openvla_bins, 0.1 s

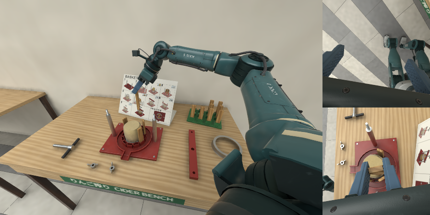R -121 -85 551, -61 64 46, 3 -56 83, 24. L -459 134 86, 1 83 56, 89 -26 37, 110. Base. Head -35 34. Camera 551, 0 -83 -56

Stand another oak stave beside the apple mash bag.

112 134 122 128 116 120 28 128 128 128 128 128 128 255 128 128 128 128 128
